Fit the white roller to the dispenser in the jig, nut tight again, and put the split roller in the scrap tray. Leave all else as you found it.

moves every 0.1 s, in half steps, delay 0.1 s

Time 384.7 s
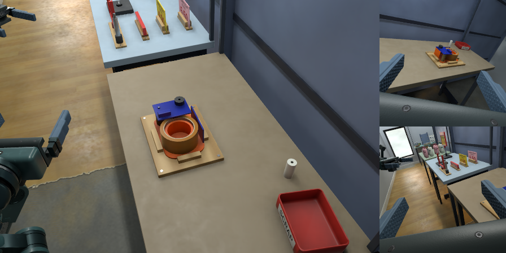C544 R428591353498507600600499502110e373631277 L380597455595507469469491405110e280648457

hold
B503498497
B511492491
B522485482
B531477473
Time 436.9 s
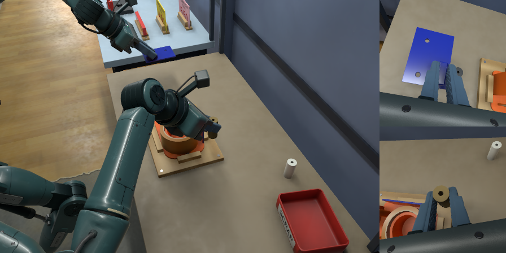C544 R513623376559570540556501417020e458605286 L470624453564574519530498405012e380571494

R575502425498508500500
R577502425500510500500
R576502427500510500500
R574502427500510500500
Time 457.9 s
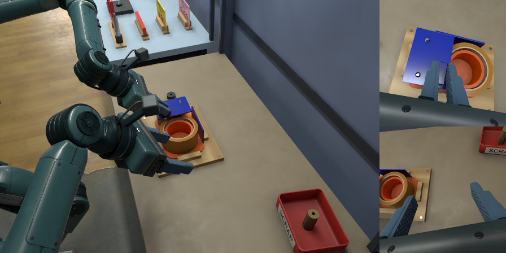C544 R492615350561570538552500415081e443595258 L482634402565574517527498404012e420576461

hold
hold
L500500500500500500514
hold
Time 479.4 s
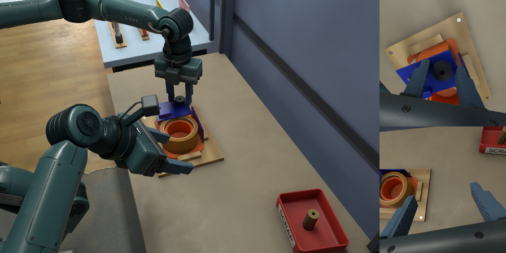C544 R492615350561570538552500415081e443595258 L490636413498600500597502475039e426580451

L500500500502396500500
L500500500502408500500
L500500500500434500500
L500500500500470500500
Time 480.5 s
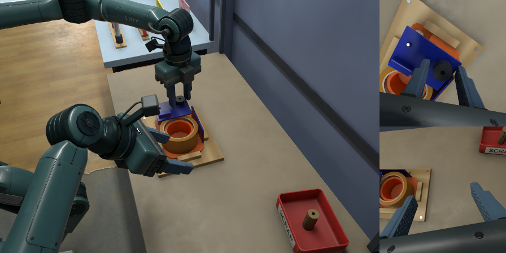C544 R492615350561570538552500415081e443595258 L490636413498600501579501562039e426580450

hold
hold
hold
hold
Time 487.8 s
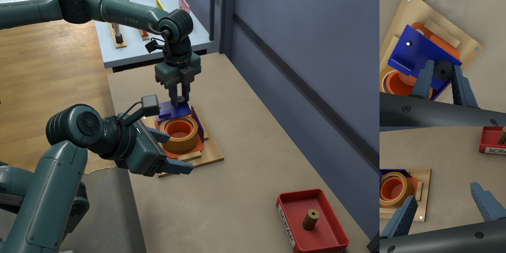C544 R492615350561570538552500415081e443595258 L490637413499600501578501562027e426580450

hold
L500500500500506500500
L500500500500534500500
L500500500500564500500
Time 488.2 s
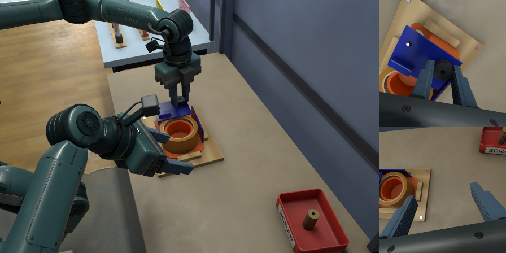C544 R492615350561570538552500415081e443595258 L490637413499600501585501553026e426580450

L500500500500586500500
L500500500500596500500
L500500500498602501500
L500500500498602501500
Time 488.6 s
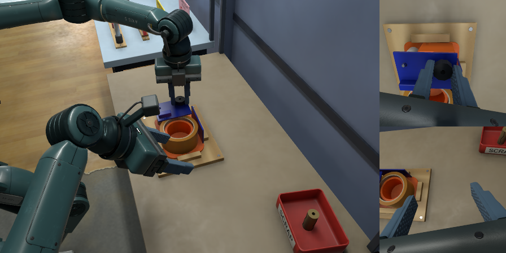C544 R492615350561570538552500415081e443595258 L490637413499600501600501496026e426580450

L500500500500602500500
L500500500500604500500
L500500498500604502500
L500500498500602502500
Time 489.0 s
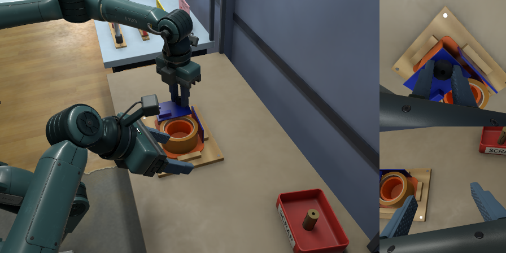C544 R491615350561570538552500415081e443595258 L490637413499600501568501427026e426580451

L500502498498602500500
L500502500498604500500
L500502498500604500500
L500500498500604500500
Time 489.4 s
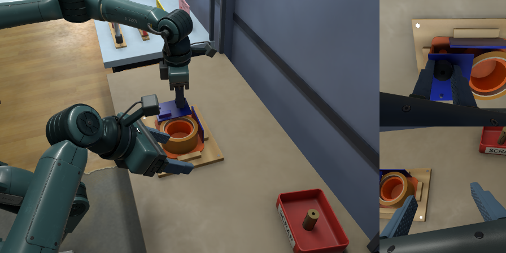C544 R492615350561570538552500415081e443595258 L490637413499600501497501400025e426580451

L500500498500604502500
L500500498500604502500
L500500498498602501500
L500500498498602501500
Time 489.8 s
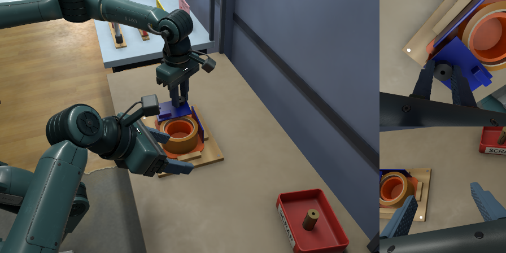C544 R492615350561570537552500415081e443595258 L490637413499600501427500431025e426579450

L500500498498604501500
L500502498498604501500
L499502498498604501500
L499502498498602501500
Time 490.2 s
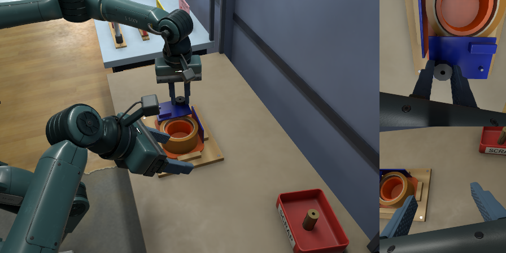C544 R491615350561570538552500415081e443595258 L490637413499600501401499512025e426579450

L499502498498602501500
L499502498500604502500
L499502498500604502500
L499502498500602502500
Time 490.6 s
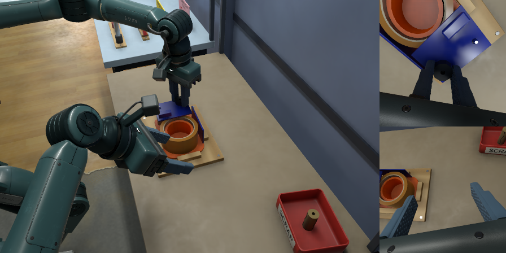C544 R491615350561570537552500415081e443595258 L490637413500600501431499572025e426579451

L499502498500602502500
L499502498499602504500
L499502498500592502500
L499502498500576502514
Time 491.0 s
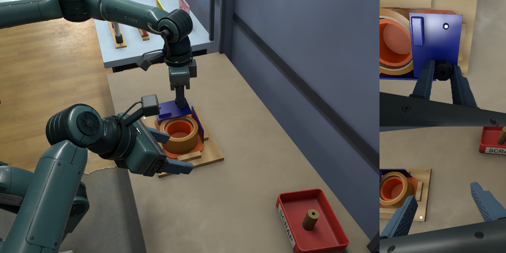C544 R491615350561570537552500415081e443595258 L490637413499600500500500600025e426579451

L499502498501546502500
hold
L500500502500502500500
L500500502500494500500
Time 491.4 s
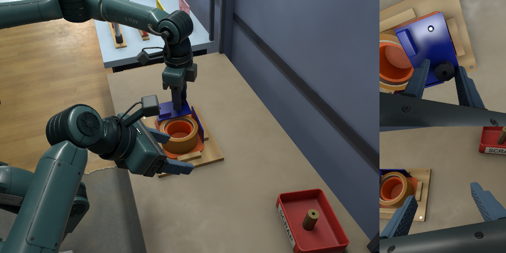C544 R492615350561570538552500415081e443595258 L490637412499600501528500596039e426579450

L500500502500466500500
L500500500500434500500
L500500500500412500500
L500500500502400500500
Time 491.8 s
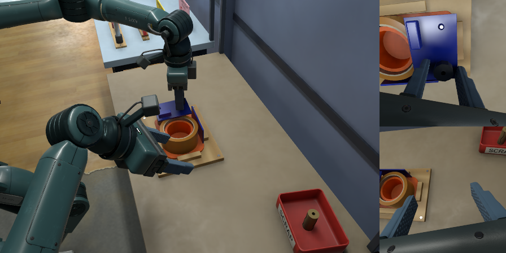C544 R492615350561570538552500415081e443595258 L490637413499600500494500600039e426579450

L500500500502396500500
L500500500500394498500
L500500500500394498500
L500500500500394500500
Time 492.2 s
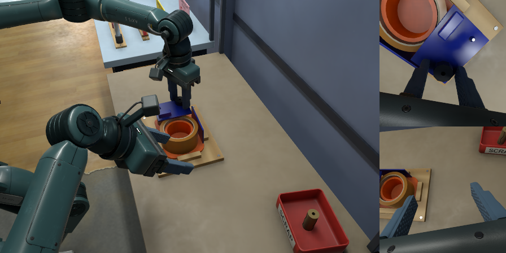C544 R492615350561570538552500415081e443595258 L490637413499600501419499558039e426579451

L500500500500394500500
L500500500500394500500
L500500500500394500500
L500500500502394500500
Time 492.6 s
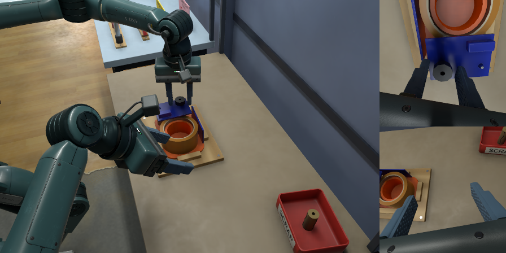C544 R492615350561570538552500415081e443595258 L490637413499600500400499492039e426579450

L500500500502394500500
L500500500500394498500
L500500500500394498500
L500500500500394500500
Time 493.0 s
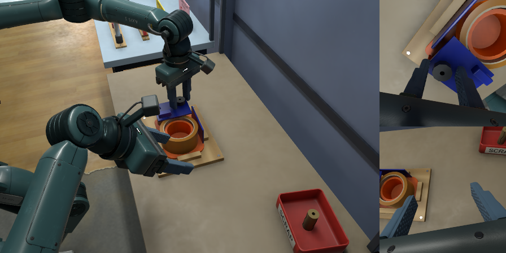C544 R492615350561570538552500415081e443595258 L490637413499600500437500422039e426580450

L500500500502394500500
L500500500502394500500
L500500500500394500500
L500500500500394500500
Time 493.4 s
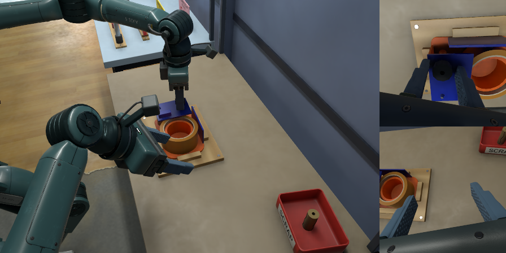C544 R492615350561570538552500415081e443595258 L490637413498600500522501403039e426580450

L500500500502394500500
L500500498502394499500
L500500500500394498500
L500500502500396500500
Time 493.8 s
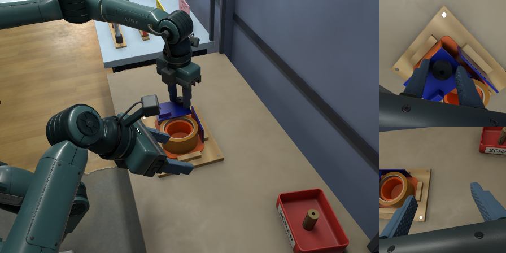C544 R492615350561570538552500415081e443595258 L490637413499600501580501440039e426580450

L500500500500406500500
L500500498502422500500
L500500500502454500500
L500500500500484500500
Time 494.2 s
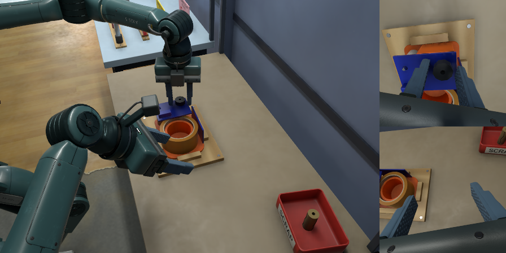C544 R492615350561570538552500415081e443595258 L490637413498600501600502502039e426580450

hold
hold
L500500500500500500461
hold
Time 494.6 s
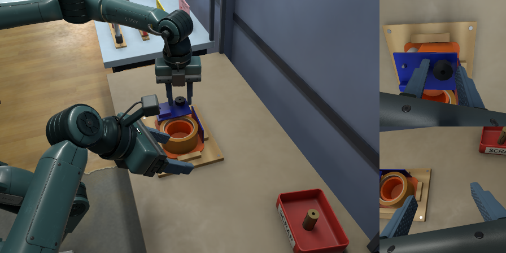C544 R492615350561570538552500415081e443595258 L490637413499600501600501503039e426580450

hold
hold
hold
hold
L500500500500520500500
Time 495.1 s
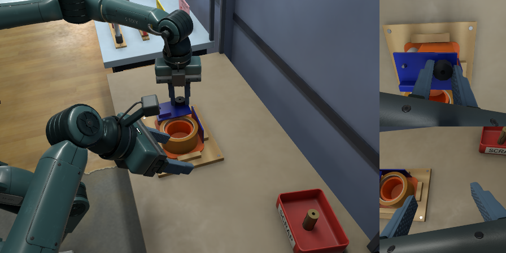C544 R492615350561570538552500415081e443595258 L490637413499600501600501504027e426580450

L500500500500552500500
L500500500500580500500
L500500500500598500500
L500500500498606501500
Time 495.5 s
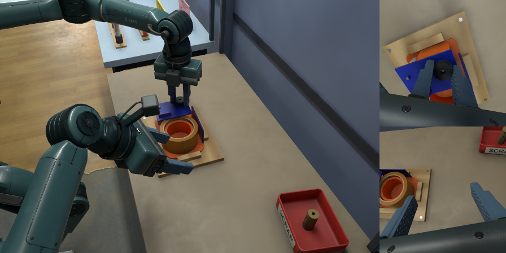C544 R492615350561570538552500415081e443595258 L490637413499600501592502460027e426580450

L502500500498608501500
L502500500500608500500
L500500500500608500500
L500500498498608500500
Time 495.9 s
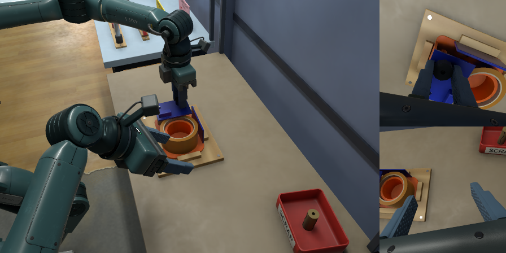C544 R491615350561570538552500415081e443595258 L490637413498600501524501403027e426580450

L500500498498610500500
L500500498498610500500
L500500498498610501500
L500500498500608502500
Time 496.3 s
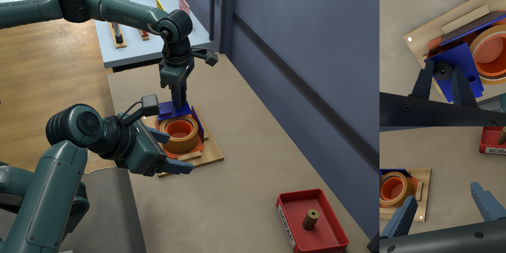C544 R492615350561570538552500415081e443595258 L490637413499600501453500412027e426580451

L501500496498608501500
L501502496498610501500
L501502496498610500500
L501502496498610501500
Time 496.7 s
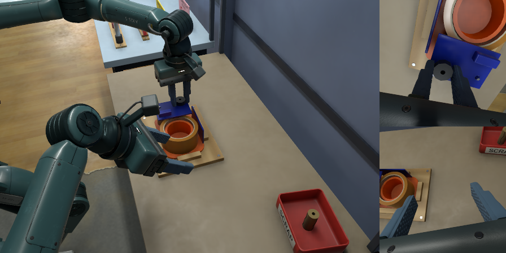C544 R491615350561570537552500415081e443595258 L490637413499600501403499474027e426579450

L499500496498610501500
L499500496498602501500
L499500496498592501500
L500500498500566502500
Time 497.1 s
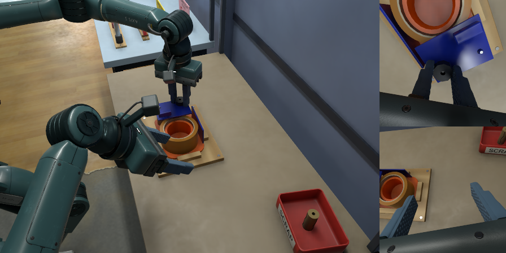C544 R492615350561570537552500415081e443595258 L490637413499600500414499550026e426579451

L500500500500530500500
hold
hold
L500500500500502500519
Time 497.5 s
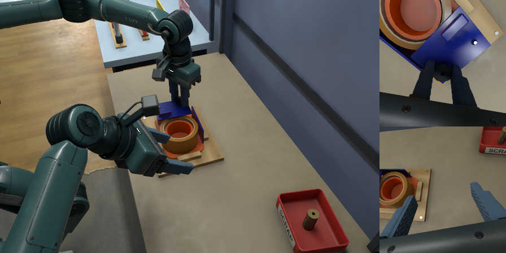C544 R492615350561570538552500415081e443595258 L490637413499600500426499567025e426579450

hold
hold
hold
L500498500
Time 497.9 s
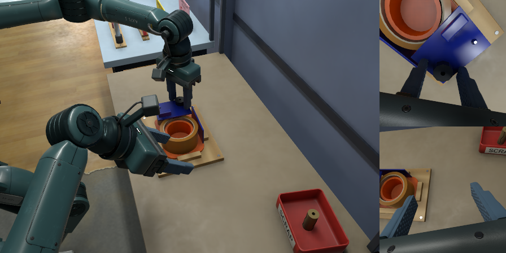C544 R492615350561570538552500415081e443595258 L490637413499600500426499568044e426579450

L500478500
L500456502500500500536
L495444511501500494500
L491444522505500489500
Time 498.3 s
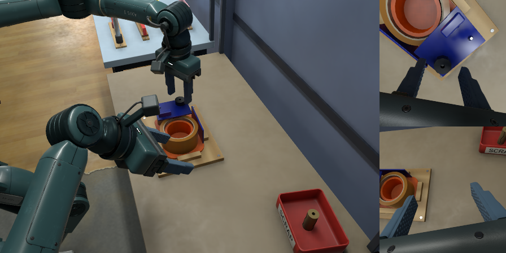C544 R492615350561570538552500415081e443595258 L490631413499600501426499568055e426577451

L487452540507500479500
L482460553509500471500
L478464561510500467500
L478466561510500465500
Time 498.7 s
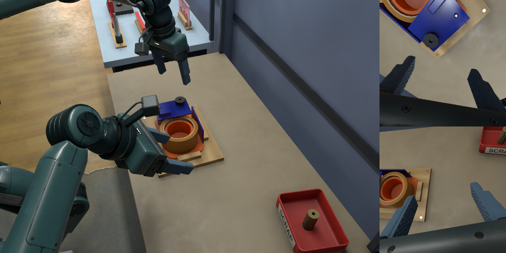C544 R492615350561570538552500415081e443595258 L487621423517598506427508568080e419571463

L478466561508500467500
L477466563508500467500
L477464563510500467500
L478466559510500467500
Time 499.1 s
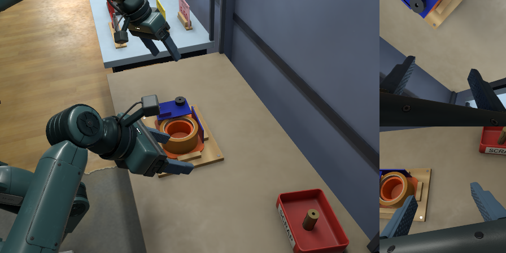C544 R492615350561570538552500415081e443595258 L482613436542590512431523569080e405569479

L482470549508500473500
L485478538506500481500
L493488521505498489500
hold
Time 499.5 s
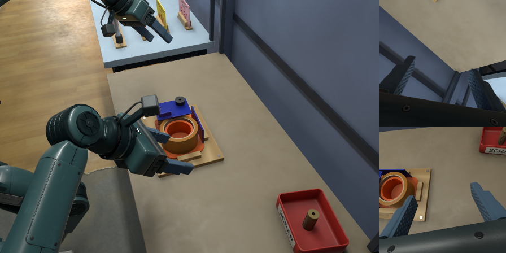C544 R492615350561570538552500415081e443595258 L478607446558580517436531571080e392569488

L500500500500500500500
hold
hold
hold
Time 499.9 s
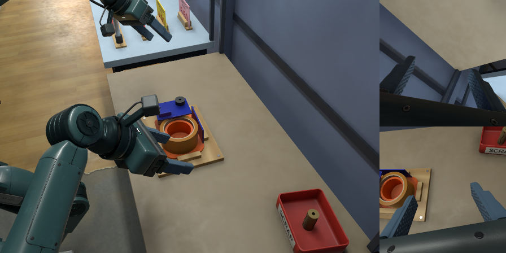C544 R492615350561570538552500415081e443595258 L478607446558579517437531571080e391569488

hold
hold
hold
hold
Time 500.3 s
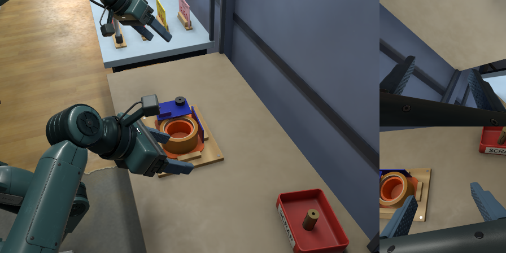C544 R492615350561570538552500415081e443595258 L478607446558579517436531571080e391569488

hold
hold
hold
hold
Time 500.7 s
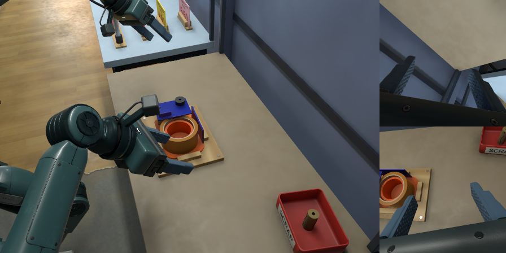C544 R492615350561570538552500415081e443595258 L478607446558579517436531571080e391569488

done
